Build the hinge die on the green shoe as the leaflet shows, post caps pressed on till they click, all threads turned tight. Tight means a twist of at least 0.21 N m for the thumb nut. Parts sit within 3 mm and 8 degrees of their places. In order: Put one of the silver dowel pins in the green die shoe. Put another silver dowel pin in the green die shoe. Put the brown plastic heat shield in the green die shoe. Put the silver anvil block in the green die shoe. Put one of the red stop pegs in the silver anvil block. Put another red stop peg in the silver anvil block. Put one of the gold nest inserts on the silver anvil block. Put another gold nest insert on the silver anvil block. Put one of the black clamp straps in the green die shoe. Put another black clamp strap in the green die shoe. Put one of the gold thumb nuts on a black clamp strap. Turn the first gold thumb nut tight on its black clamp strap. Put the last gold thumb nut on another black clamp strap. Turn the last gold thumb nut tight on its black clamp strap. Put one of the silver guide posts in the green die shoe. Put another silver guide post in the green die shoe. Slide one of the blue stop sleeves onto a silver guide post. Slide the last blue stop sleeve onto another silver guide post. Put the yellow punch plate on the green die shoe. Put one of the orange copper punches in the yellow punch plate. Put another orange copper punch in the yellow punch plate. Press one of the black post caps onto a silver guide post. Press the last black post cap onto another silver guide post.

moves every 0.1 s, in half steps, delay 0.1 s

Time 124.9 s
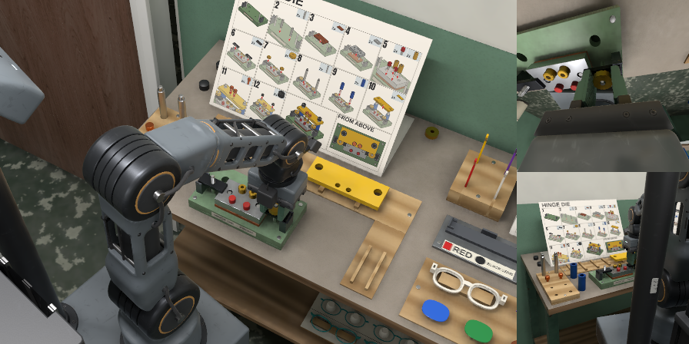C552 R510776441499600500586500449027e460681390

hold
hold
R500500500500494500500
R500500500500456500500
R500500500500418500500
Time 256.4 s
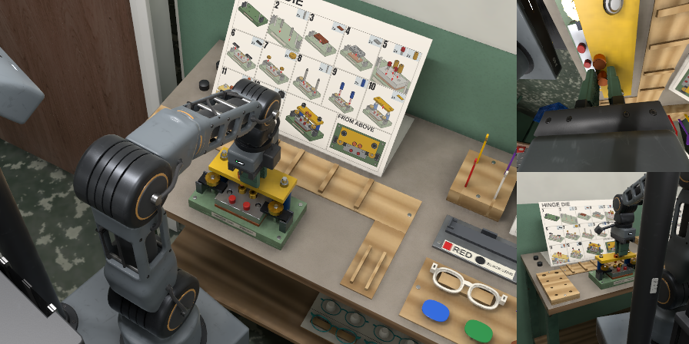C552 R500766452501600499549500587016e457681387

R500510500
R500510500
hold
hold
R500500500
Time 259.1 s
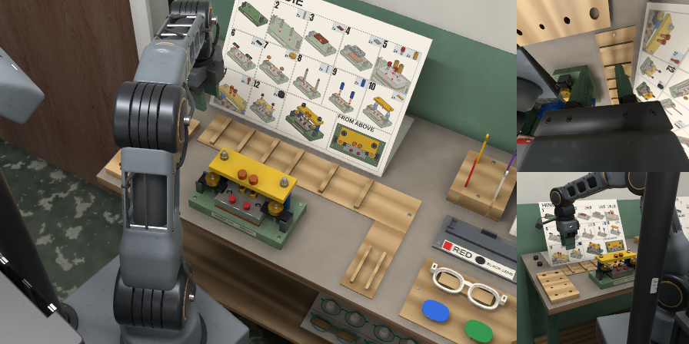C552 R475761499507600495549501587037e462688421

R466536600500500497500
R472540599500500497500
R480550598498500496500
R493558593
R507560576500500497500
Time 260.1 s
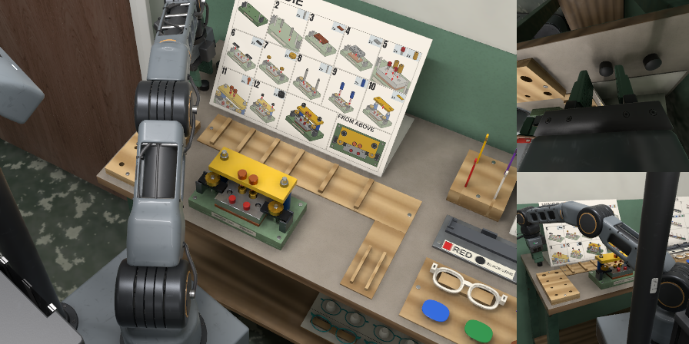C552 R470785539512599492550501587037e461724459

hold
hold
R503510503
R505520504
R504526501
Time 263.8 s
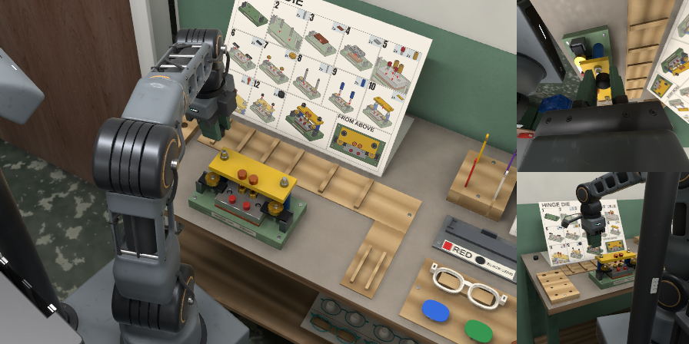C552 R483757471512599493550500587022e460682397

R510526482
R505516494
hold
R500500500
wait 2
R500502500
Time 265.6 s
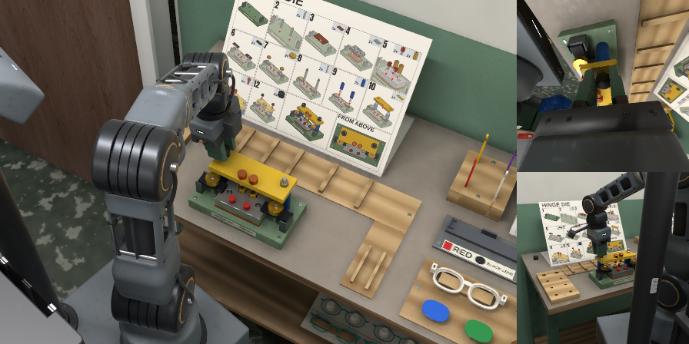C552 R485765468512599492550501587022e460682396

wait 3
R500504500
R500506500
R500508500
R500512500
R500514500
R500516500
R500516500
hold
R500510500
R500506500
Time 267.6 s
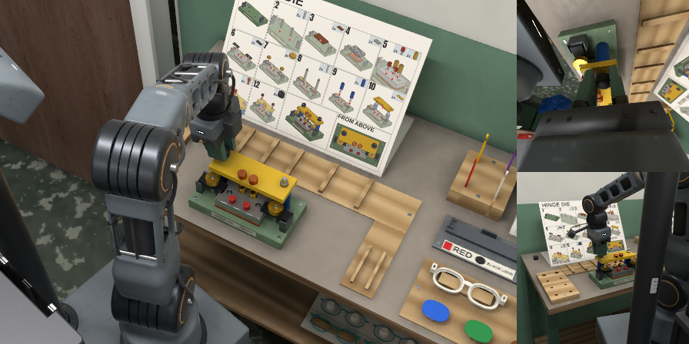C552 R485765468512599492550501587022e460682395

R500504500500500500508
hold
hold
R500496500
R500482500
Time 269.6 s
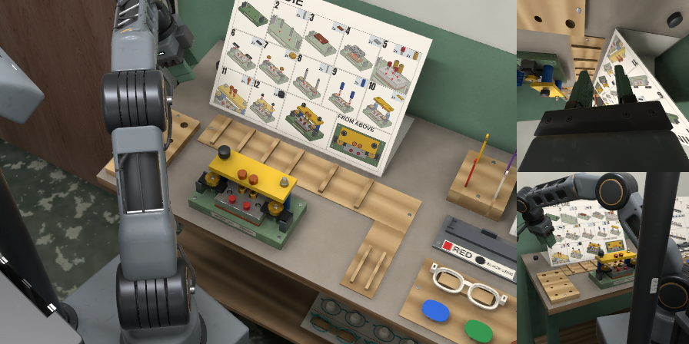C552 R467761520545589494510501599036e453701440

R526548587502474491500
R533550585501472493500
R543550583502472494500
R548550577504474493500
R547544563503478490500
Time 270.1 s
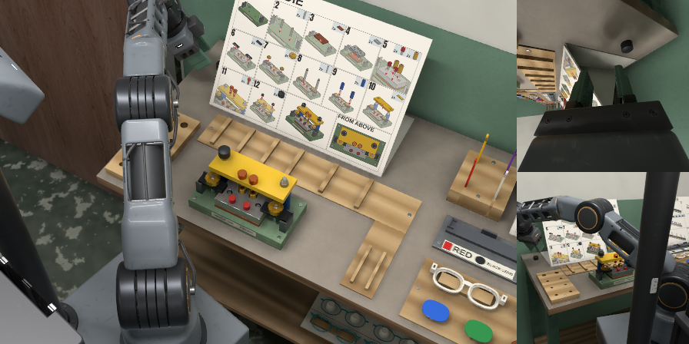C552 R473774544551586506486501599036e454720457

R542536546502484491500
R536526532504490493500
R527518520504496493500
R514508509
hold
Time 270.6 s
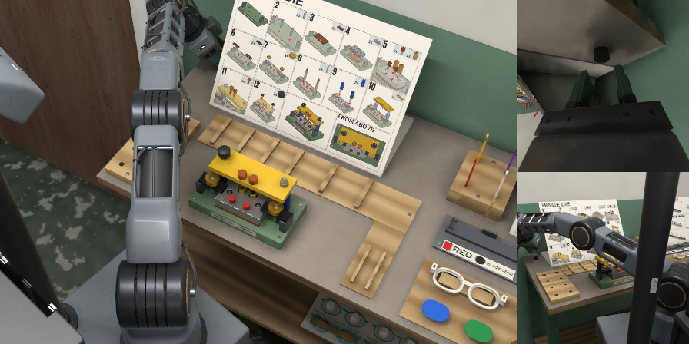C552 R483783556556581515473501596036e457735464

hold
R506510502
R510520506
R509526505
R502524501
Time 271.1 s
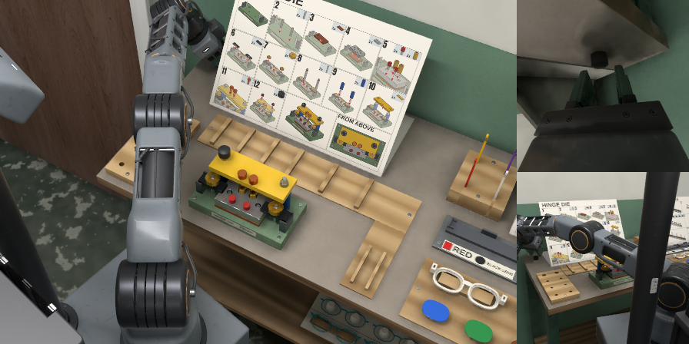C552 R485786557557581515473501596036e457738465

R498518499
R500510500
hold
R500500500
R500500500500500500463
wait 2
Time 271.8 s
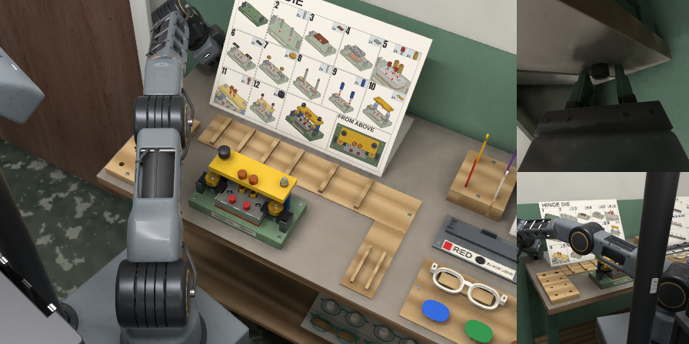C552 R485789557557581515473501596036e457739465

hold
hold
hold
hold
hold
R489492491500502503500
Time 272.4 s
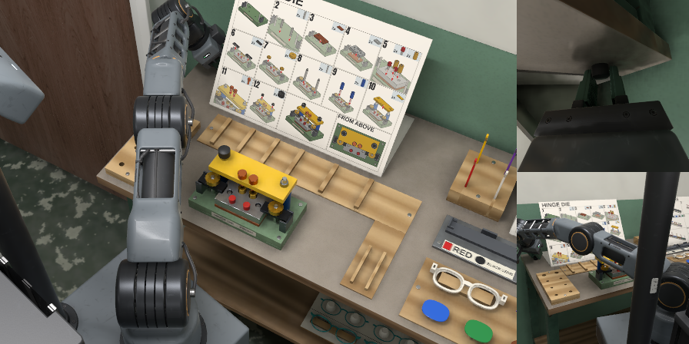C552 R485789557557581515473501596023e457739465

R477486478499504504500
R462486458498506509500
R448488441497510513500
R442482426497510513500
R443474416497510510500
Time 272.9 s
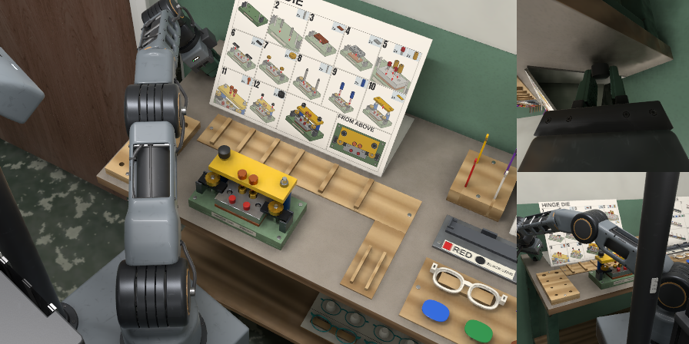C552 R477787548553584512478500598023e455726460

R454466409498508506500
R465458405497504503500
R483452405497502500500
R500448406500500497500
R517448408499500494500
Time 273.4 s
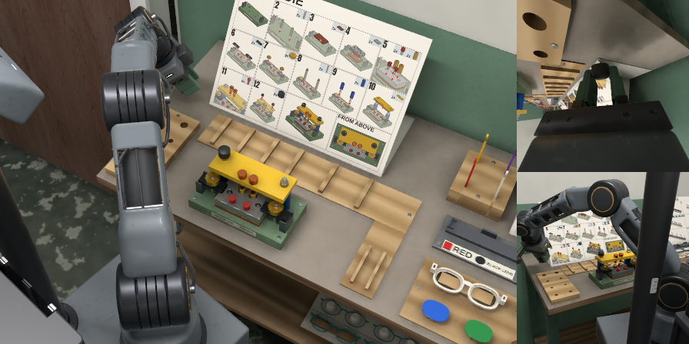C552 R467777524549587508483500599023e452702441

R530450411499498492500
R542452413501498490500
R552454413502498491500
R561458418501498493500
R565462422499498492500
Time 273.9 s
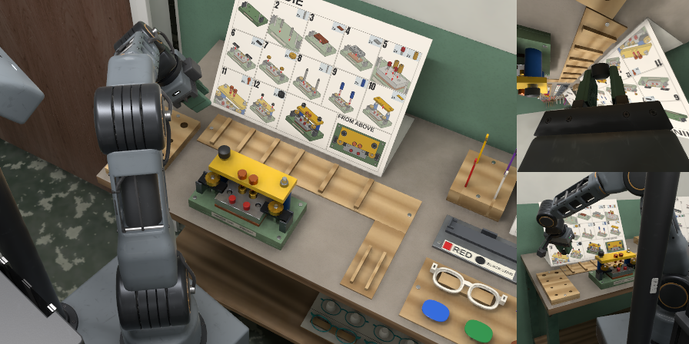C552 R475764499555583511481500598023e456687417

R571466424499498494500
R577468426499498494500
R580470429499496494500
R582472433500496497500
R584474434498494499500
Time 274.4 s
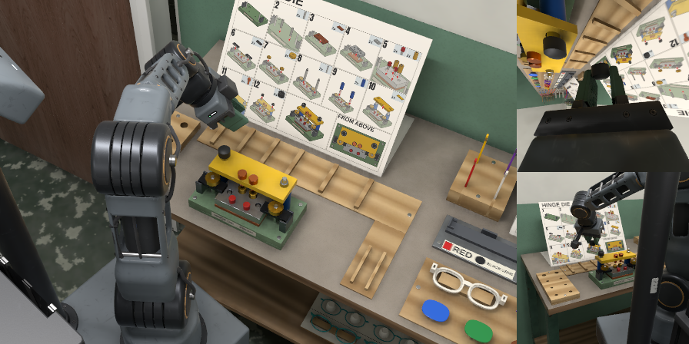C552 R495755479558580513477500597023e459682394

R585478436498492499500
R582486433500492500500
R575498429499494502500
R545518436
R517534449498502499500
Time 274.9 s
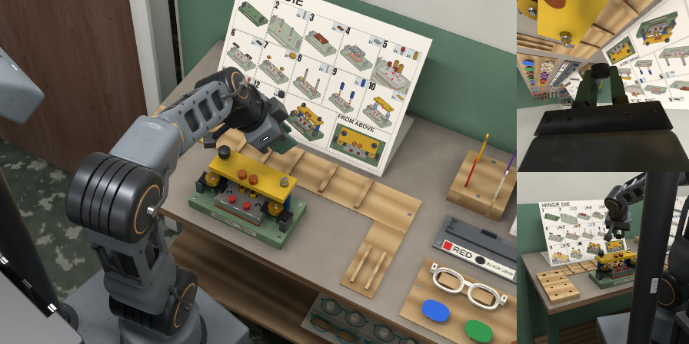C552 R516751461556581517471500596023e454682380

R503534466
R497526479500504500500
R496514489
hold
hold
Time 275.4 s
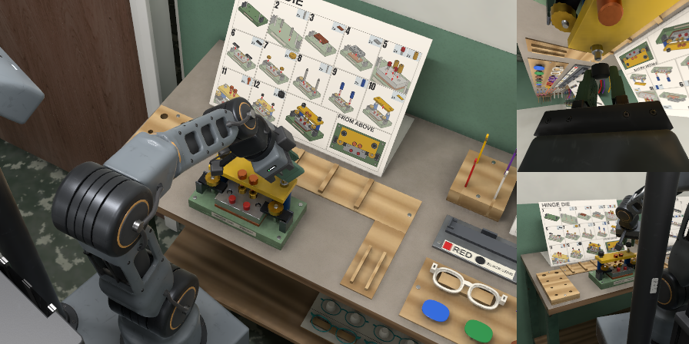C552 R518758452557581515473500596023e452683377

hold
R500502500
R501506498
R501508498
R500508500
R500508500
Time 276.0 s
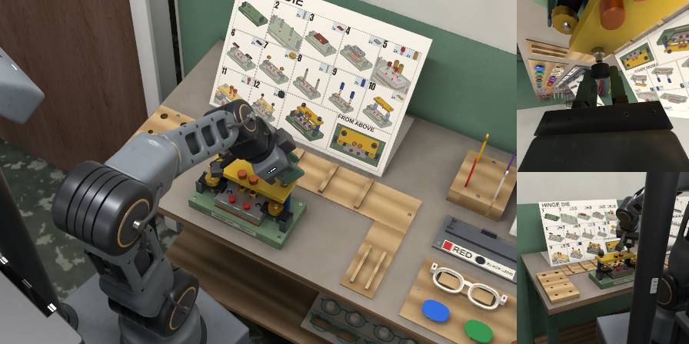C552 R518759452557581515473501596023e452683377

R500508500
R500508500
R500508500
R500508500
R500508500
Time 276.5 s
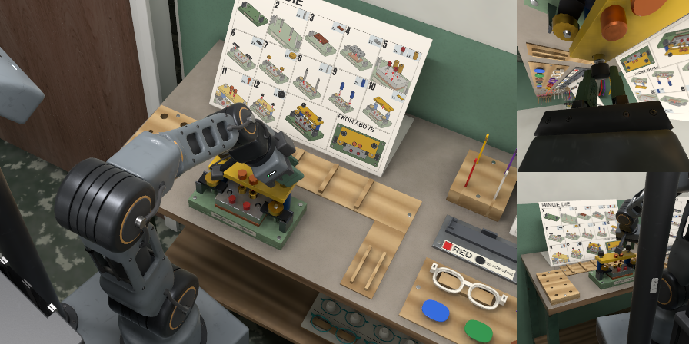C552 R518762452557581515473501596023e453682378

R500508500
hold
R500500500
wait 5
R500502500
R500506500
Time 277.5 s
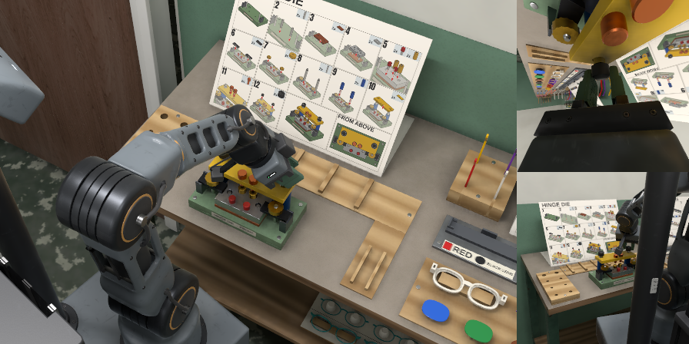C552 R518762452557581515473500596023e453682379

R500508500
R501512498
R501514498
R501516498
R502516501
hold
R502510501
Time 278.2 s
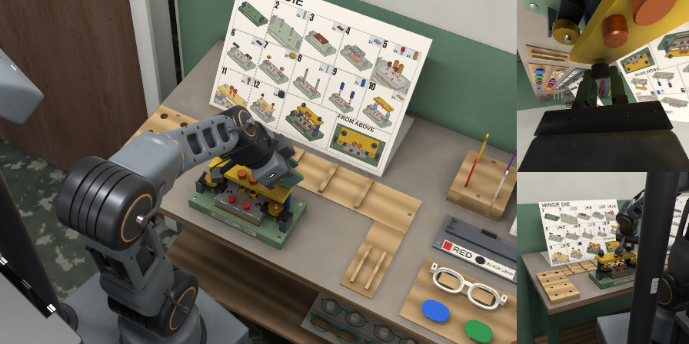C552 R518763452557581516473500596023e453682379

R503506500
R503500500
R500496500
hold
hold
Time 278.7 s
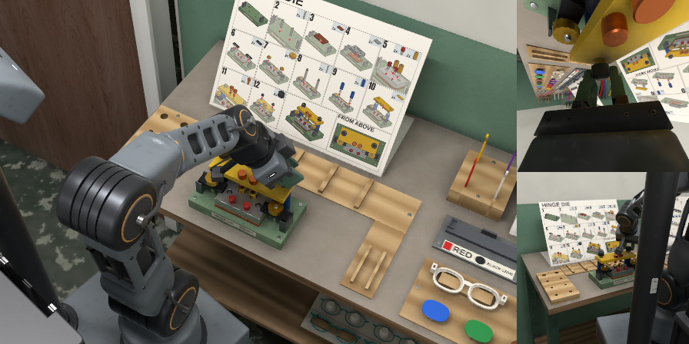C552 R518762452557581515473501596023e453682379

hold
R500500500
R500504500500500500510
R500504500500500500508
hold
hold
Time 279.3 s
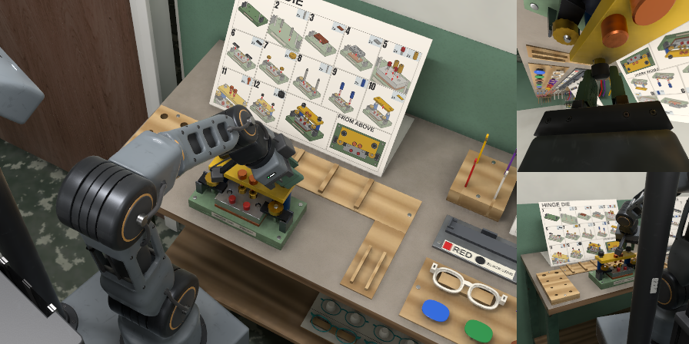C552 R518763452557581515473501596026e453682379

R501496498
R500480500
R500460500
R502438494499500504500
R508422484497500513529
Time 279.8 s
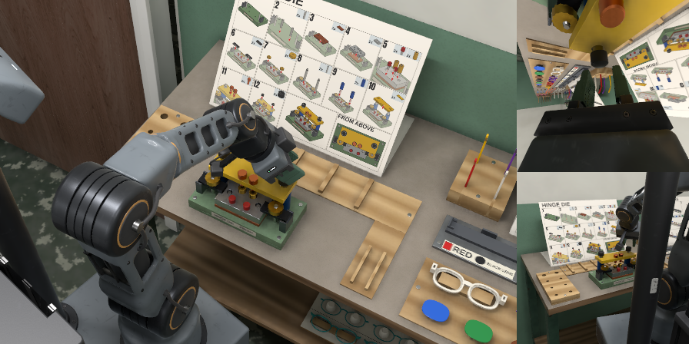C552 R518757452556581515473501596031e452683377

R514422470494500523500
R518432463491500532500
R517450464491500532500
R514472470492500525500
R511490478495500519500
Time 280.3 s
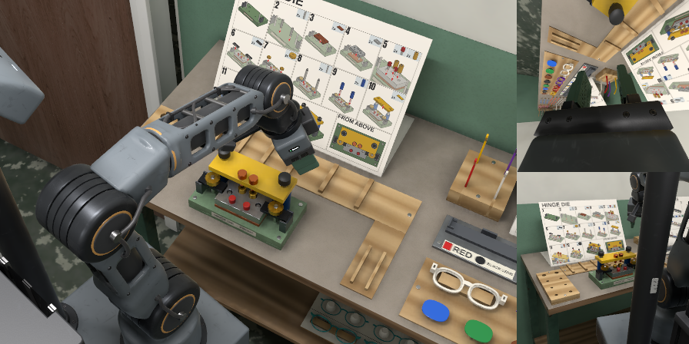C552 R522739444536593510473500596048e447683376

R507500485497500513500
R504502493
hold
hold
hold
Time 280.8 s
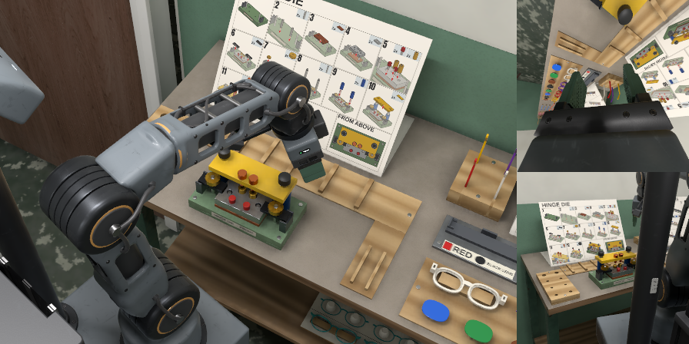C552 R523739441528596508473500596060e448683378

hold
hold
hold
hold
hold
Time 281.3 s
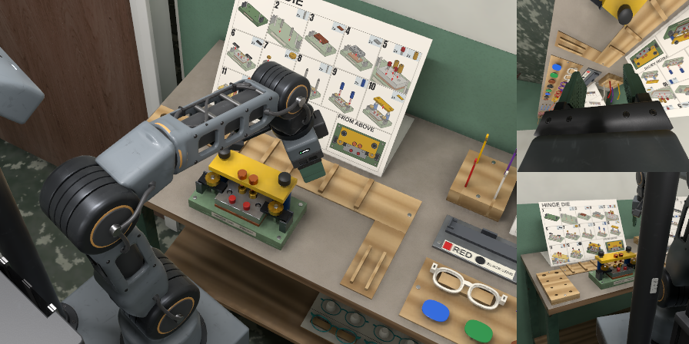C552 R523739441529596508473500596060e448683378

done
